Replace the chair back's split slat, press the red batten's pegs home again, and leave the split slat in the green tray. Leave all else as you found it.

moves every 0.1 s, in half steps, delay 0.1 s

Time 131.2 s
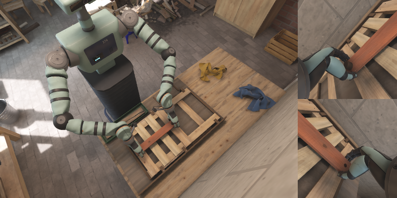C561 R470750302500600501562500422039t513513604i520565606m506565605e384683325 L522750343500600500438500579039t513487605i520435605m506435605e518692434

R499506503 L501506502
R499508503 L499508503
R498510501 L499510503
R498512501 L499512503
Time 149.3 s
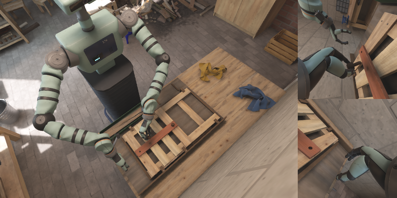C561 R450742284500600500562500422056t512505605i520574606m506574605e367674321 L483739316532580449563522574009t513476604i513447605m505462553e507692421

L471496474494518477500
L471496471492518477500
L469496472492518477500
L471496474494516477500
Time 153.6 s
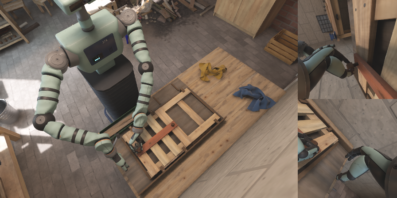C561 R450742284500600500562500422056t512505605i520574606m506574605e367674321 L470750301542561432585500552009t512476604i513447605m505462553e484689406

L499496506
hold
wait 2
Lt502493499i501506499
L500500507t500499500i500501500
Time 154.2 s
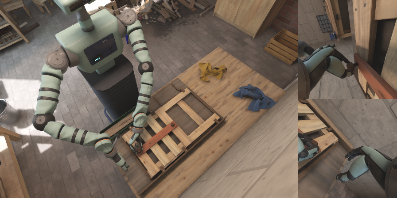C561 R450742284500600500562500422056t512505605i520574606m506574605e367674321 L470750301542561432585500552009t512477604i513447605m505462553e484689406

L500502507t500501500i500499500
Lt500502500i500499500
Lt500502500i500498500
Lt500503500i500498500
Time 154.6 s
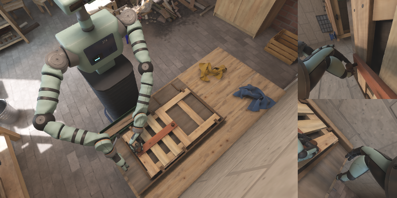C561 R450742283500600500562500422056t512505605i520574606m506574605e367674321 L470751301542561432585500552012t511479604i513445605m505462553e484689406

Lt501507500i500492500m500501502
Li500492500m500500505
Lt501505500i500493500m500500506
Lm500500505
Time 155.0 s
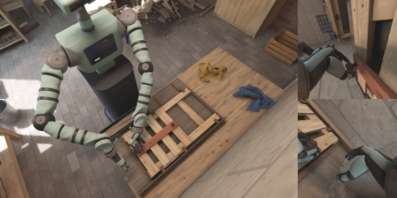C561 R450742284500600500562500422056t512505605i520574606m506574605e367674321 L470751301542561432585500552022t512485604i513437606m505463557e484690406

Lm500500504
Lm500501504
hold
hold
L497492509
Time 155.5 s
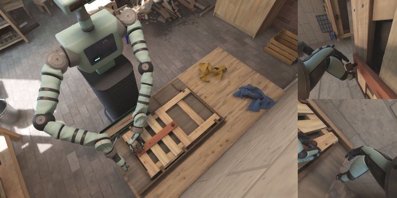C561 R450742284500600500562500422056t512505605i520574606m506574605e367674321 L470751301542561432585500552024t513486604i513435606m505464562e484689406

L491478518
L490466528501498502500t500504500i500496500
L497462536501494504500t500510500i500490500
L508466540500488507500t500511500i500490500
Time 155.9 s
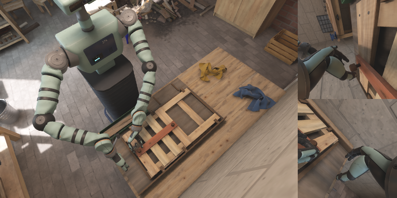C561 R450742283500600500562500422056t512505605i520574606m506574605e367674321 L468746305542562433584500553026t512488604i513433606m505464562e493693412

L521472546502480513500
L532476551502476518500
L536478553502472518500
L537480555502470518500
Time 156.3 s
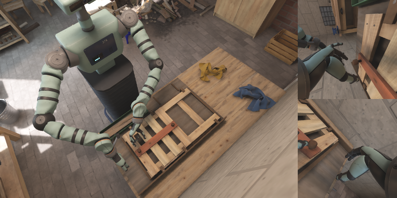C561 R450742284500600500562500422056t512505605i520574606m506574605e367674321 L474741315545567441575508566040t512497604i512425606m505464562e501701424

L538480557502470518500
L537480555502472518500
L537478555503472519500
R508496504 L537480555503470519500
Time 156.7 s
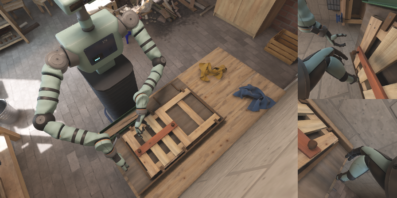C561 R450742284500600500562500422056t512505605i520574606m506574605e367674321 L482737328547575453556516581040t512497604i512425606m505464562e504709435

R526496509 L537480555503470519500
R543496514 L537480555503470519500
R555494518 L537482555504470517500
R562494521 L537480555504472517500
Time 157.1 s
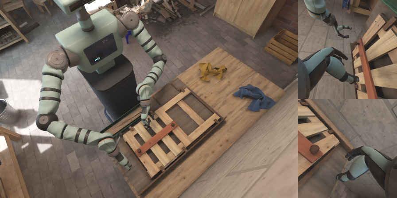C561 R457742285500600500562500422056t512505605i520574606m506574605e374676321 L490733340544583466533520592041t512497604i512425606m505464562e505714445

R562496521 L537480555503472519500
R559496520 L536482553503470519500
R552498520 L533482550504472517500
R543500522 L527482544503476515500
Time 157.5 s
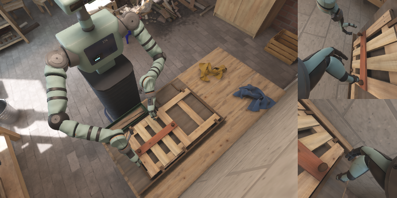C561 R470742289500600500562500422056t512505605i520574606m506574605e386678323 L499729352538590477509521597041t512497604i512425606m505464562e504718453

R533506521 L519486533502482511500
R522506519 L512492521502490506500
R509502511500500500500 L505496511
hold
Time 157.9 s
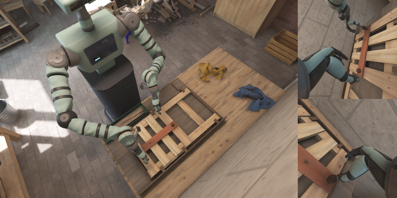C561 R477744293500600500562500422056t512505605i520574606m506574605e391680325 L503727359533593482497520598041t512497604i512425606m505464562e503719456

hold
hold
L498496501500498500500
R498500504
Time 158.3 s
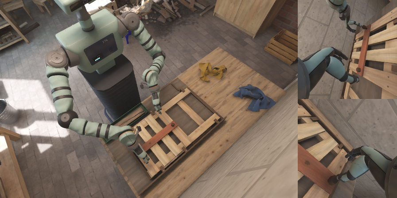C561 R477744293500600500562500422056t512505605i520574606m506574605e391680325 L503727359533593482497520598041t512497604i512425606m505464562e503719455

R495510503
R494518502
R497522502
R497522502
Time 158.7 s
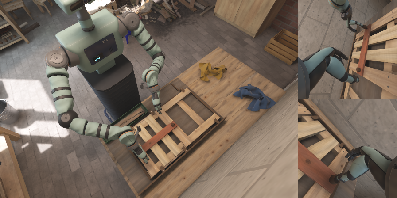C561 R476747293500600500562500422056t513505605i520574606m506574605e392682326 L503727359533593483496520598041t512497604i512425606m505464562e503719455

R498522501t500501500
R497522499
R499518498
R499518498
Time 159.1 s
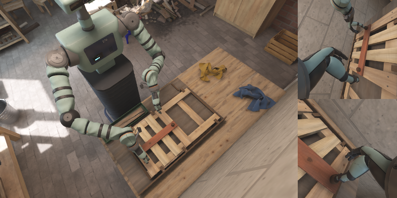C561 R477749293500600501562501422056t513505604i520574606m506574605e393683327 L503727359533593483496520598041t512497604i512425606m505464562e503719455

R497520499
R496522501
R497522499
Rt501501501
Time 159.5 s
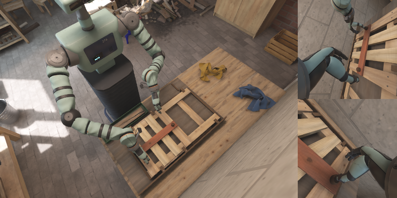C561 R477750293499600502562502422057t512505604i520574606m506574605e394683327 L502727359533593482496520598041t512497604i512425606m505464562e503719455

Rt501502501
hold
R496520501
L499498498
Rt502503501
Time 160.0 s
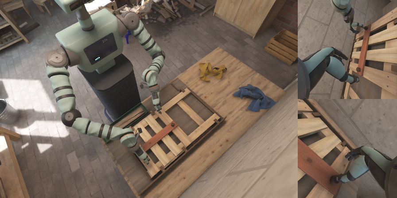C561 R477750293499600502562502422057t512504604i520574606m506574605e394683327 L503727359533593483496520598041t512497604i512425606m505464562e503719455

Rt502504501
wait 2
R496500501493500497500t502504501
R494478502t502500501i500503500m500504500
R489448505492502496500t502492501i500509500m500509500
R478426517t500485499i500513500m500514500
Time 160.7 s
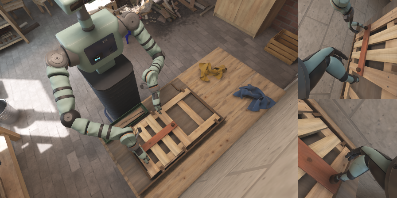C561 R477747293500600500562500422058t514505605i520576606m506576606e390681325 L503728358533593483496520598041t512497604i512425606m505464562e503719455

R457432536t499486498i500511499m500512500
R440446550i500507499
R430456554e430470485
R429464552e433470490
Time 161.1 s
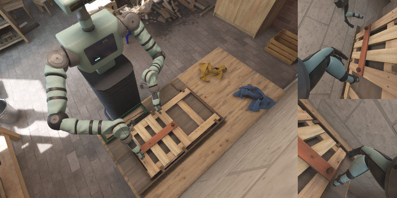C561 R466733301501600498562497421081t513491604i520589604m506589606e375674321 L502727359533593483496520598041t512497604i512425606m505464562e503719455

R434468549e441474494
R441470544501500502500
R452476537
R467482527
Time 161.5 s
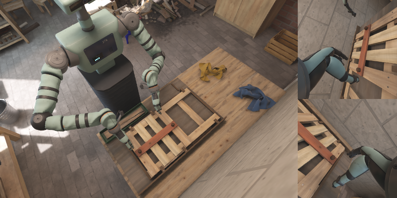C561 R453727311501600497562497421081t513490603i520588605m506589606e363669320 L503727359533593483496520598041t512497604i512425606m505464562e503719455

R484490516
hold
hold
hold
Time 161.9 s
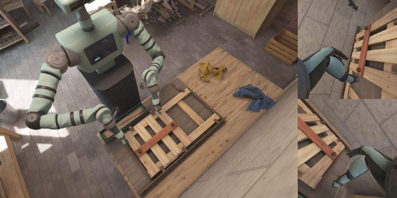C561 R450725314501600498562498421081t513489603i520588605m506589606e362669320 L503727359533593483496520598041t512497604i512425606m505464562e503719455

hold
hold
hold
hold
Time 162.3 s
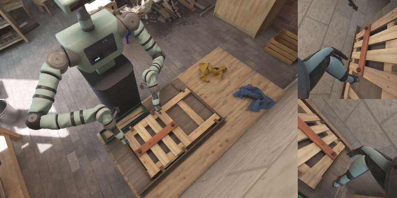C561 R450725314501600498562498421081t513489603i520588605m506589606e362669320 L503727359533593483496520598041t512497604i512425606m505464562e503719455

hold
hold
hold
hold
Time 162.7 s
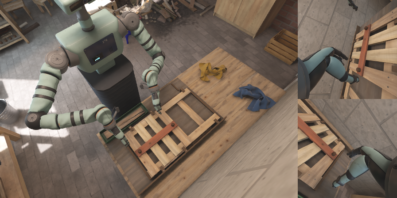C561 R450725313501600498562498421081t513489603i520588605m506589606e362669320 L503727359533593483496520598041t512497604i512425606m505464562e503719455

hold
hold
hold
hold
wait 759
done
